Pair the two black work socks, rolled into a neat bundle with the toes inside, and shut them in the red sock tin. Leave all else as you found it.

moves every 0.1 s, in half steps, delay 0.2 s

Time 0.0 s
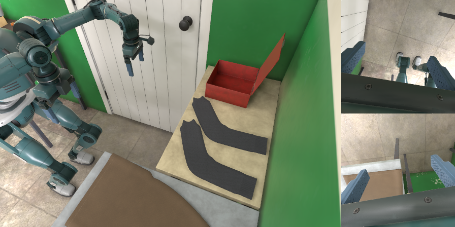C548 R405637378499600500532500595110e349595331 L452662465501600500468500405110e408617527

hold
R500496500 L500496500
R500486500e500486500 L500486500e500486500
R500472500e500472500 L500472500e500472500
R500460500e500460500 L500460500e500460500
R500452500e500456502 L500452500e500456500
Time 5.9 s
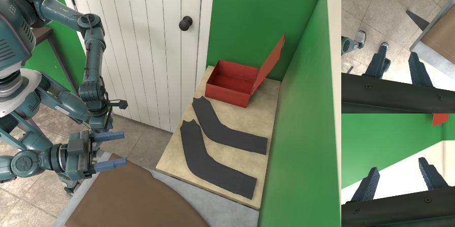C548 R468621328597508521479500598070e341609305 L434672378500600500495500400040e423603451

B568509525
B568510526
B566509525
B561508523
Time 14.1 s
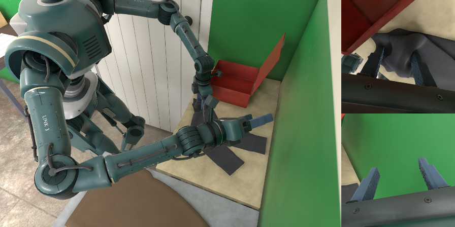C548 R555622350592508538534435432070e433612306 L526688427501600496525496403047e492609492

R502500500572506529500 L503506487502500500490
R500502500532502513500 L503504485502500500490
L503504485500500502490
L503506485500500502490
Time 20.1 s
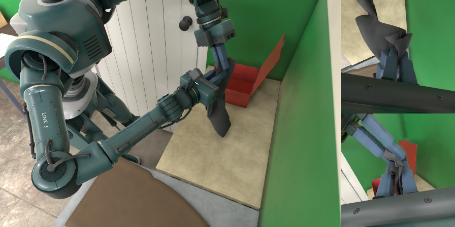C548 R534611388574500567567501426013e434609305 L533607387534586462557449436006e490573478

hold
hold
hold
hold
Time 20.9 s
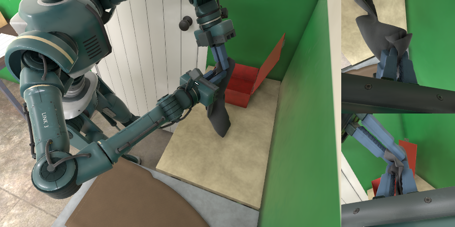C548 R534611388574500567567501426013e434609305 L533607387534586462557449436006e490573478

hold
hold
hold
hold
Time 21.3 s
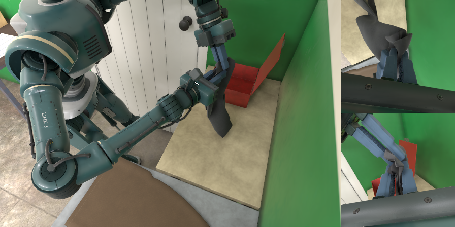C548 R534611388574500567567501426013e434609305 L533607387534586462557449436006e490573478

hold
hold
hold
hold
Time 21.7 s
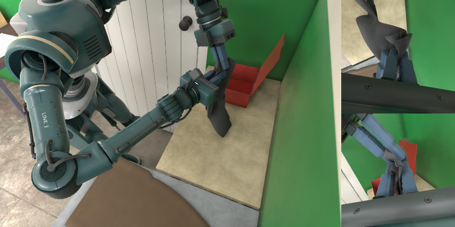C548 R534611388574500567567501426013e434609305 L533607387534586462557449436006e490573478

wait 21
L496492501
L496488501
hold
hold
L498494500
hold
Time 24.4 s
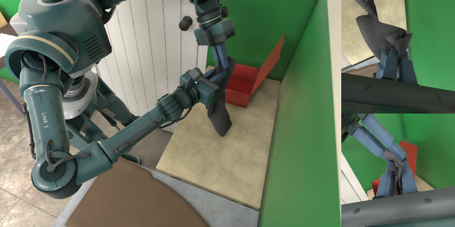C548 R534610388574499567567500426013e434609305 L533606387534586462558450436006e490573478

hold
hold
hold
R501506496498500500510
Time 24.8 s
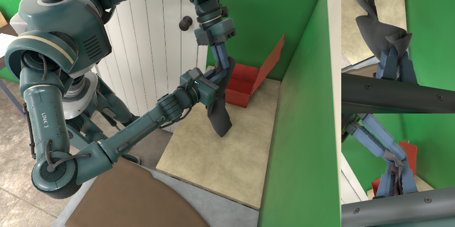C548 R534610388574499567567500426013e434609305 L533606387534586462558450436006e490573478

R501506496498500500508
hold
hold
hold
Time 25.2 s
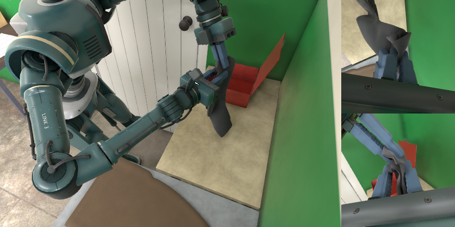C548 R534611388574500567567500426021e433610305 L533605387533586462558450436006e490572478

hold
R500500500
R500500500500500500479
hold
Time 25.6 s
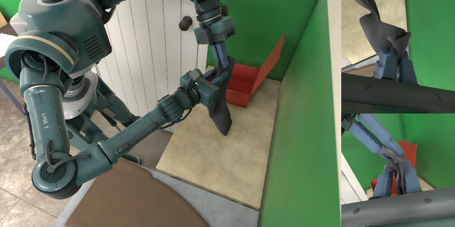C548 R534611388574500567567500426021e433610305 L533605387533587463558450435006e490572478

hold
hold
R498500502500500500500
hold
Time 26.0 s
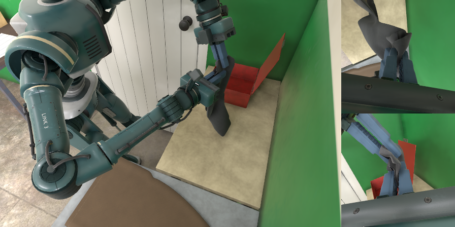C548 R534611388575500567567500425005e433610305 L533605387533587463558450435007e490572478

hold
hold
hold
hold
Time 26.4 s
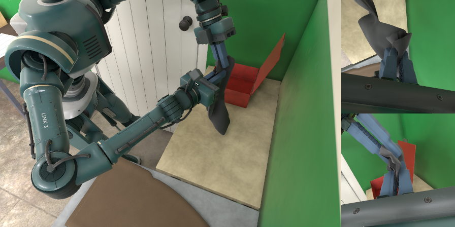C548 R534611388575500566566500425005e434609305 L533605387533587463558450435007e490572478

hold
hold
hold
hold
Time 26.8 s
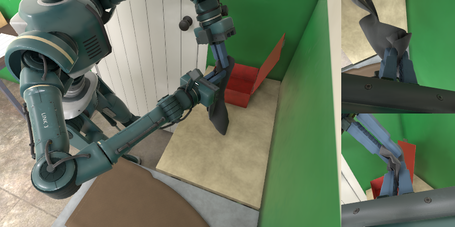C548 R534611388575500566566500425005e434609305 L533605387533587463558450435007e490572478

hold
hold
hold
hold
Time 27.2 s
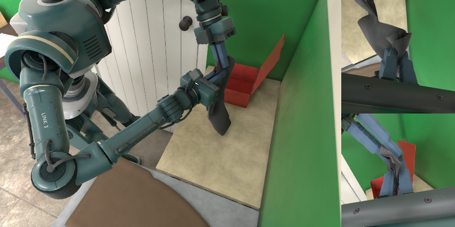C548 R534611388575500566566500425005e434609305 L533605387533587463558450435007e490572478

hold
hold
hold
hold
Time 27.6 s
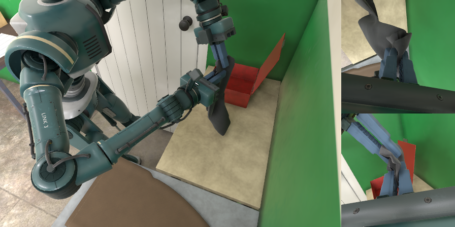C548 R534611388575500566566500425005e434609305 L533605387533587463558450435007e490572478

hold
hold
hold
hold
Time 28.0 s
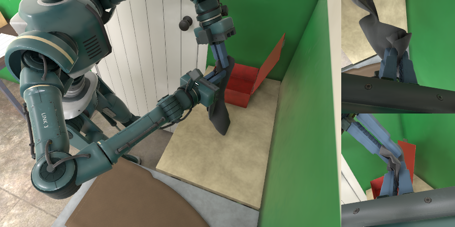C548 R534611388575500566566500425005e434609305 L533605387533587463558450435007e490572478

hold
hold
hold
hold
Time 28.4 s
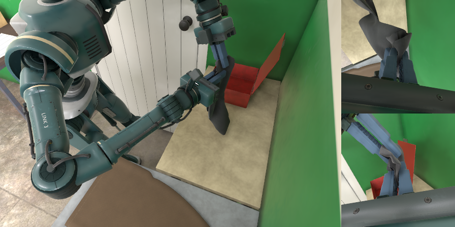C548 R534611388575500566566500425005e434609305 L533605387533587463558450435007e490572478

hold
hold
hold
hold
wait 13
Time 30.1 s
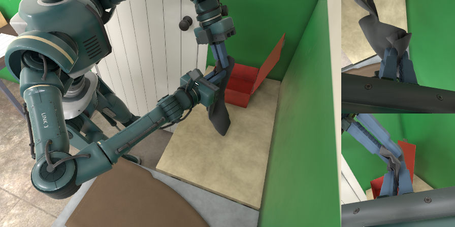C548 R534611388575500566566500425005e434609305 L533605387533587463558450435007e490572478

hold
hold
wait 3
L500500500500500498540
L500500500500500498540
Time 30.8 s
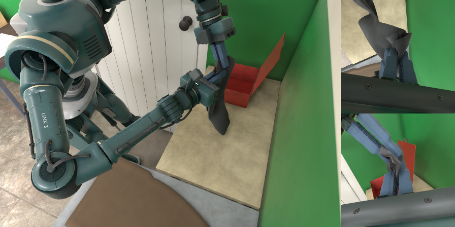C548 R534611388575500566566500425005e434609305 L533605387533587463558450435007e490572478

L500500500500500500540
L500500500500500500540
hold
hold
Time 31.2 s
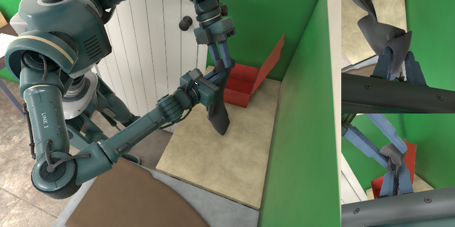C548 R534611388575500567567500425005e434609305 L533605387533587463558450435031e490572478

hold
hold
L502510498497500505500
L505532493490500510500
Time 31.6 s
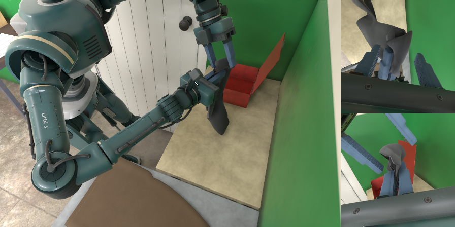C548 R534611388575500567567500425005e434609305 L533605387534586463557450435062e490572478

R502500500485500487500 L510548490487500515500
R502500500454500457500 L511554487485500518500
R500500500428500434500 L506544488487500515500
R500502500418502426500e499494496
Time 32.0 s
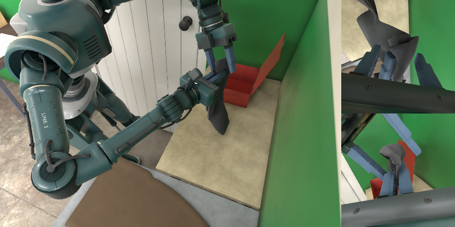C548 R534611388575500567567494426005e434609305 L534611386528586458561450438062e491577478

R500498502416502425500e502496498 L500504500e498498502
R500498500416500427500
R500500500416500427500
R500498498418500426500
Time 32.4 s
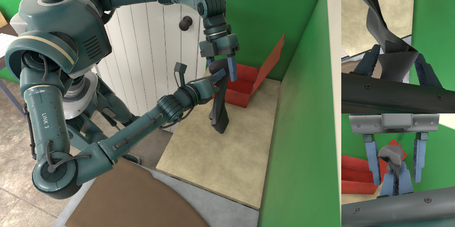C548 R534611388575500566550435443005e434610305 L535616384522585453564451441062e492582478

R500500500418502424500
R500502500416502427500 L500500500
R500500500416500427500
R500498500416500425500
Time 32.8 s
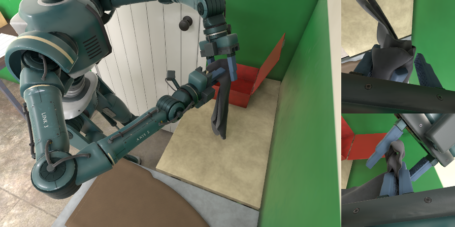C548 R534611388575500567496400504005e434610305 L535616385522585453564451441062e492582478

R500500500416500425500
R500500500416502427500
R500500500418502426500
R500500500416500427500
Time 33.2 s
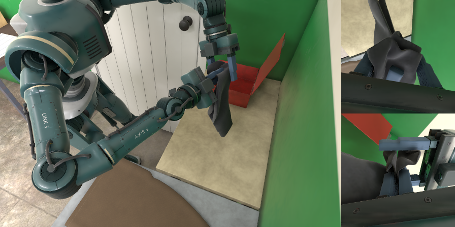C548 R534611388574500567448437558005e434610305 L535616385522585453564451441062e492582478

R500500500416500427500
R500498500416500425500
R500500500416502425500
R500500500418502426500
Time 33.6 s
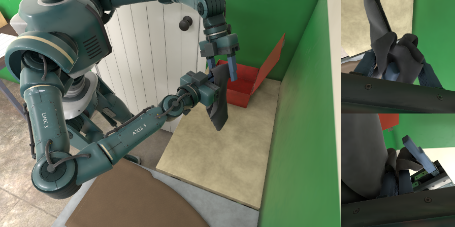C548 R534611388575500567434513574005e434609305 L535616385522585453564451441062e492582478

R500500500418500426500
R500500500416500427500
R500498500416502427500
R500498500416502427500
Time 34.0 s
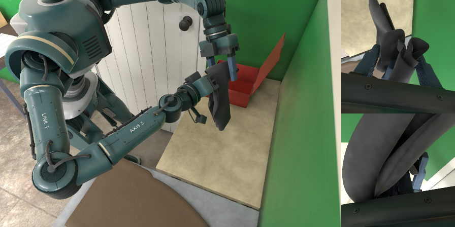C548 R534611388575500567461581544005e434610305 L535616385522585453564451441062e492582478

R500500500416500425500
R500500500416500425500
R500500500418500426500
R500498500418500424500
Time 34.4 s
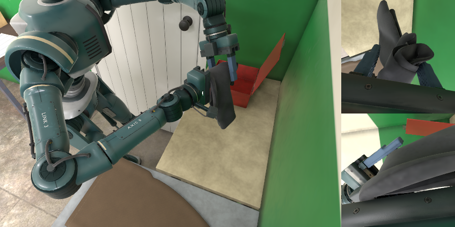C548 R534611388575500566513598485005e434609305 L535616385522585453564451441062e492582478

R500500500416502425500
R500500500416502427500
R500498500416502427500
R500500500416500427500
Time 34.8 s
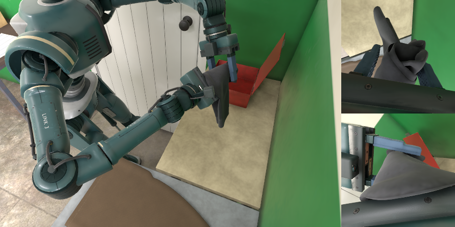C548 R534611388575500566557552436005e434610305 L535616385522585453564451441062e492582478

R500500500416500425500
R500500500418500426500
R498500502418500424500e497524507
R498498500416500427500e495528505
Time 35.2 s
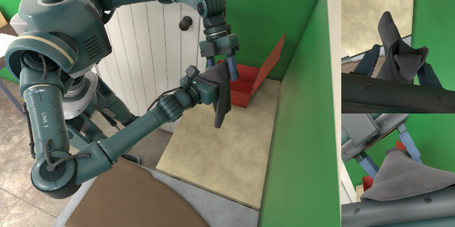C548 R534611388575500566564473428005e434609305 L535616385522585453564451441062e492582478

R500502500416502425500e498502498
R500498500416502425500
R500498500416500427500
R500500500416500427500
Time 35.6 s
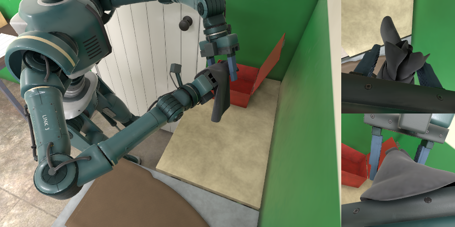C548 R534611388575500566531411466005e433612305 L535616385522585453564451441062e492582478

R500500500433500439500
R500502500464500467500
R500500500
hold
